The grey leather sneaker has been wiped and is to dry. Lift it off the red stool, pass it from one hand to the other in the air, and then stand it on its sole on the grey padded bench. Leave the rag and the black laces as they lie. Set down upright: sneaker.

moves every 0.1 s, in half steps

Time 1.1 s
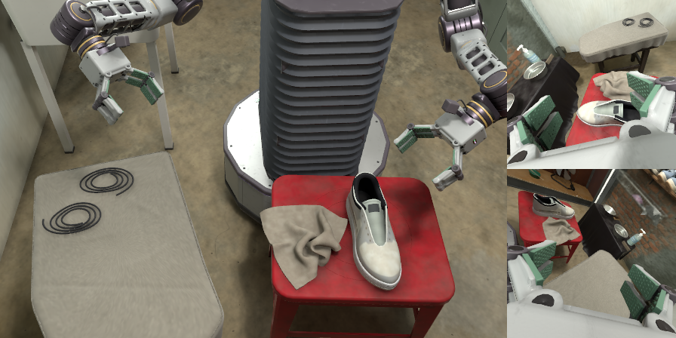C549 R437674445561553441446474420112e447679562 L586690418427556461456504590112e641685537

R502496502 L502498502
L497502508498502498500
L492508515497506494500
L490512519493512489500
L492512517492516485500
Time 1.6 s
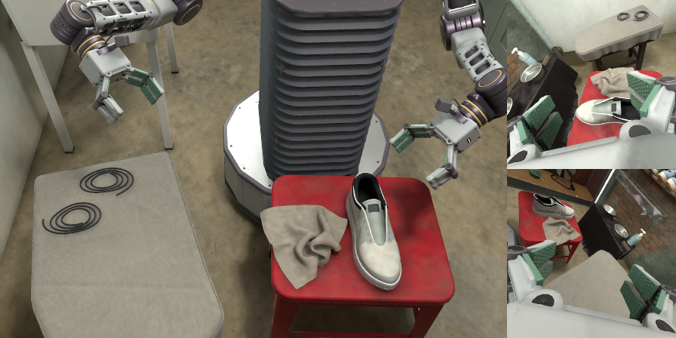C549 R437674445561553441446474420112e447679562 L585693421428559464462510592112e642684538

L494512515490520481500
L492510515490522479500
L492510515488524477500
L494508515486524476500
L494508515486524476500
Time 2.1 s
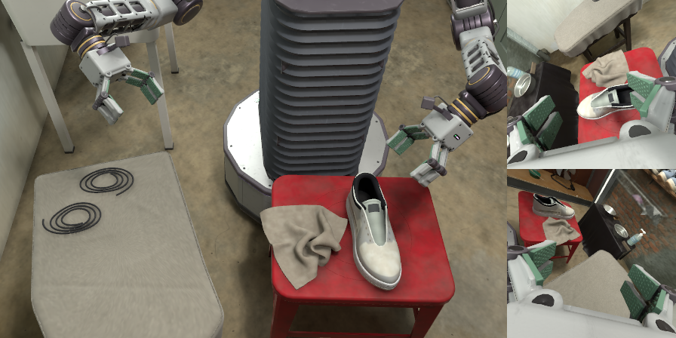C549 R437674445561553441446474420112e447679562 L583696425435570471486526596112e648682535

L494510515488526477500
L492510515488526477500
L492512515487524474500
L494510515487526474500
L494510515488526477500
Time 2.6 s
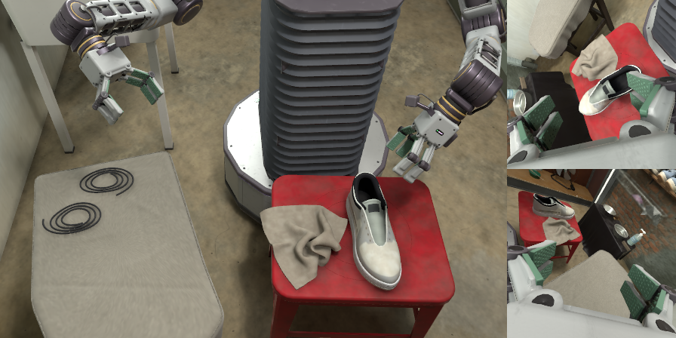C549 R437674445561553441446474420112e447679562 L581700429446581477517537591112e653679530

L494510515488524477500
L495510513486524476500
L495510513486526476500
L495510513487526474500
L494510515489524475500
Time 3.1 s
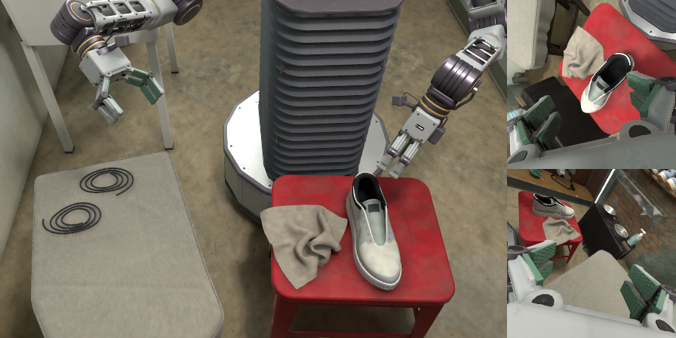C549 R437674445561553441446474420112e447679562 L579703432461589478547540579112e656676526

L492512515488524477500
L493512513486526476500
L495512512486526476500
L495510512486524476500
L495510513488524477500
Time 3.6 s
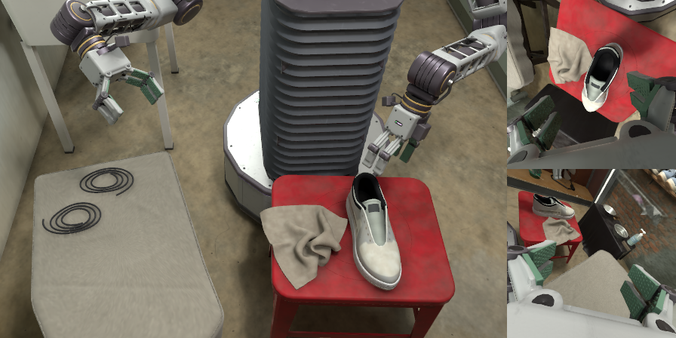C549 R437674445561553441446474420112e447679562 L577707435476594474572535560112e658674522

L495510513488526477500
L495512513486526476500
L495514512487524474500
L495512512487524474500
L495512512486524476500
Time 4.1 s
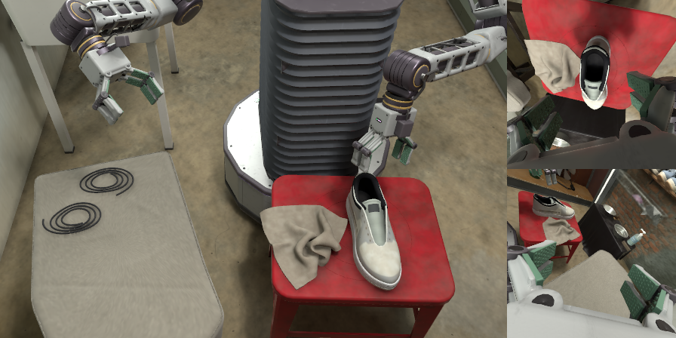C549 R437674445561553441446474420112e447679562 L575711438492594467591521537112e659672519

L495512512486526476500
L495514512488526477500
L495514510488524479500
L495516510488520481500
L495522512490518483500
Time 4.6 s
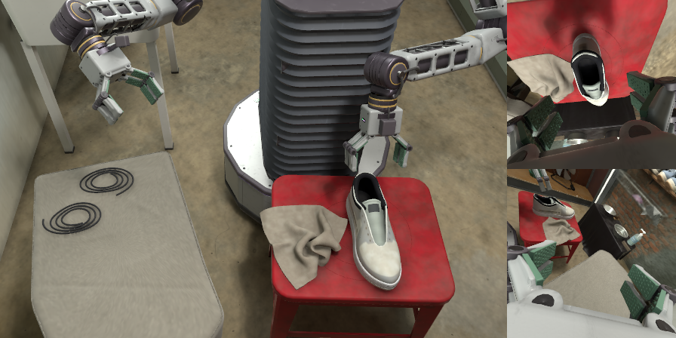C549 R437674445561553441446474420112e447679562 L574716441502590457599504514112e659671516

L493528509493514487500e497500494
L493534505497506494500e494502497
L498528502
L500512502
hold
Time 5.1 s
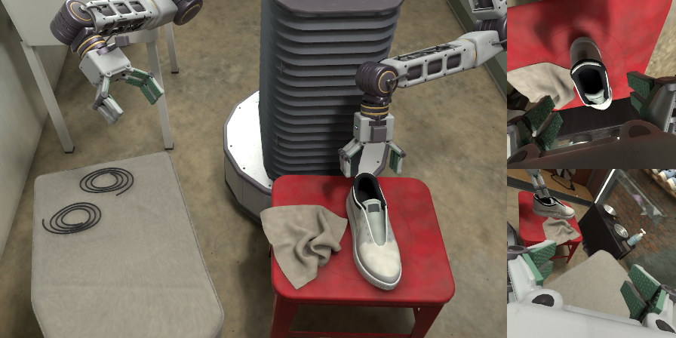C549 R437674445561553441446474420112e447679562 L572723441504589455600500510112e658672516

hold
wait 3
L502496502
hold
hold
L502500500
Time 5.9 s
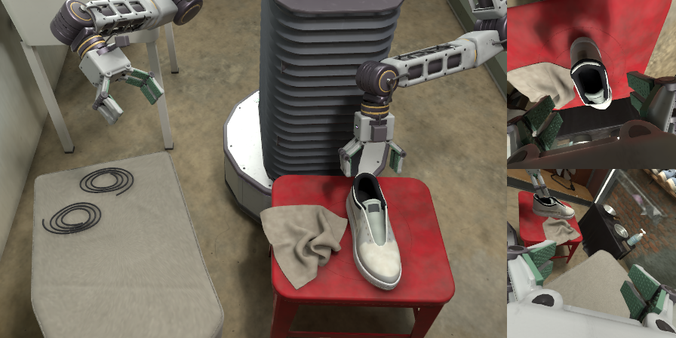C549 R437674445561553441446474420112e447679562 L573723441504589455600500510112e658672516

L503516494
L503538488
L504556482500502500500
L506564481
L504562482
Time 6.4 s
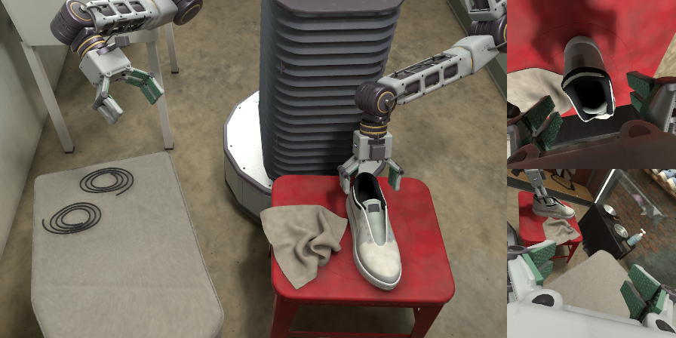C549 R437674445561553441446474420112e447679562 L574736437505589455600500509112e655673517

L503554486e487506495
L501542488e491504493
L501530492
L502514496
L502502500
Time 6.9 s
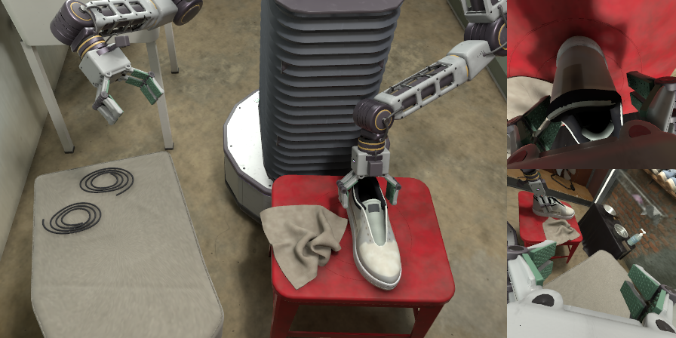C549 R437674445561553441446474420112e447679562 L574745434504589455600500509112e653675516

hold
L502496502498500500460
L502496500498500500460
L500498502500500500460
hold
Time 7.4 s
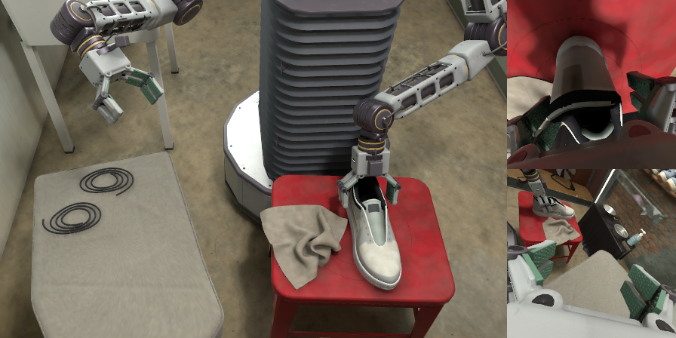C549 R437674445561553441446474420112e447679562 L574745434504589455600500509112e653675516

hold
hold
L502498500500500500460
L502498500500500500460
L504498500500500500490
L504498500500500500490
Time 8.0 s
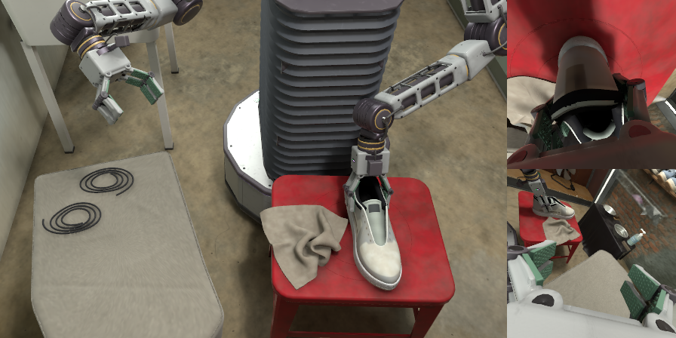C549 R437674445561553441446474420112e447679562 L574745434504589455600500509076e653675516

L504498500500500500490
hold
hold
L502498500
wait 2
R509496495 L502484500
R517494488 L502466500
R524492484500498502500 L500444498
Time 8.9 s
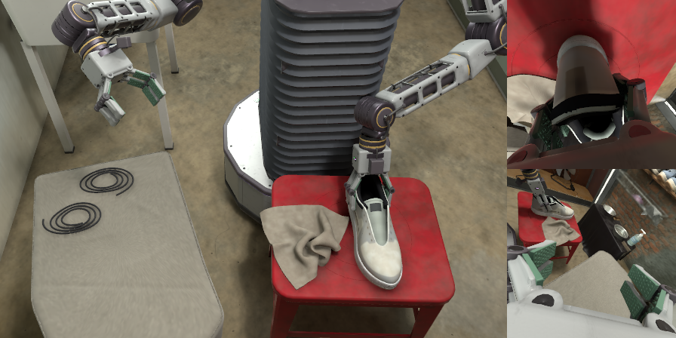C549 R439674443561553441446474420112e447679561 L574742434504589455600500509076e654674516

R526492483502496502500 L500428500
R533492477504496502500 L496412500e512486483
R537492474504494504500 L494402495498504500500e514482477
R543492470505490507500 L495410493496518500500
R548492467507486509500 L491424491496532500500
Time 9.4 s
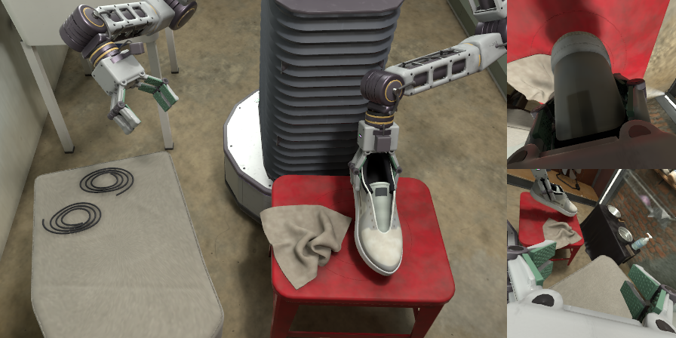C549 R448673436563557447451475416112e443679555 L573721434501589455600500503076e658670512

R552492465509484509500 L489438491496538500500
R554492462511484509500e466488438 L487446487494538499500
R554490462511484509500e469488432 L486454484494538501500
R554490462509484511500 L480458482496538502500
R556492462509484509500 L476464479496538502500
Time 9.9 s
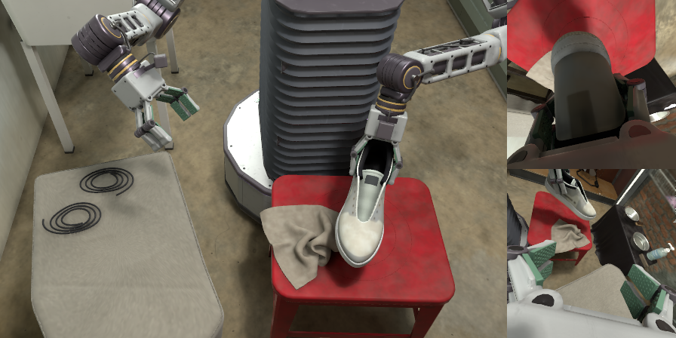C549 R463672425564567463467480408112e433675538 L569708430484589456594500466076e664663507

R557494460509484509500 L473468475496536502500
R558494462509484509500 L473474473496536502500
R558494462509484509500e499484419 L471478471496538502500
R558496462509484509500e509486416 L469482471496538502500
R558498462509484511500e513484417 L467486470496536502500
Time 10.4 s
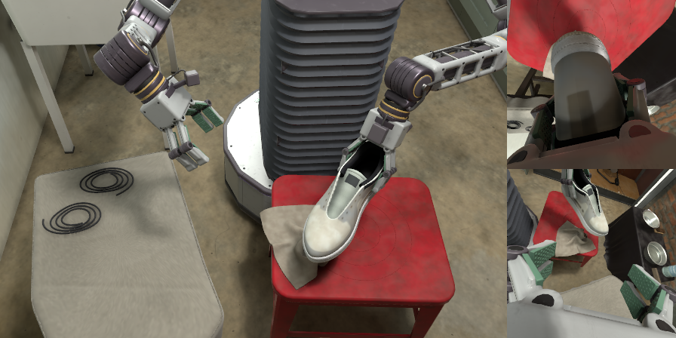C549 R478672414562576480483488402112e430670517 L560703422469588464575500434076e662658498

R558500464509484511500e519484420 L467490472496536504500
R558500466509484509500 L469490471496536504500
R558504468509484509500 L469492471496536504500
R558506468509484509500e524476428 L469492471496538502500
R555508472507488507500e517472439 L469494471496538502500
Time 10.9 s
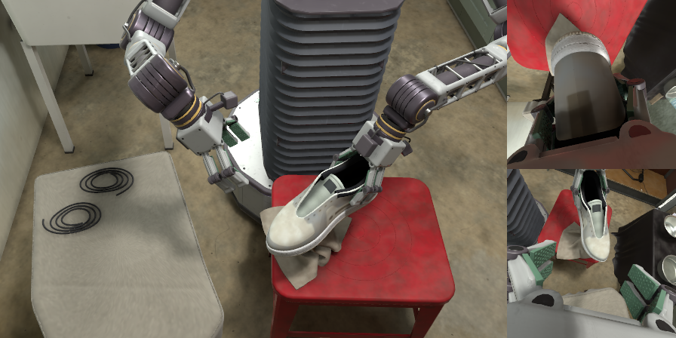C549 R494674404556583497500497400112e436664496 L551702414457587477547500411076e655655489

R547510477505492507500e519480452 L469494471498536504500
R542514482502494504500 L471496473498534504500
R538516486500496502500 L471496473498534504500
R531516491500498500500 L471494473496530502500
R525516495 L471494473498524502500
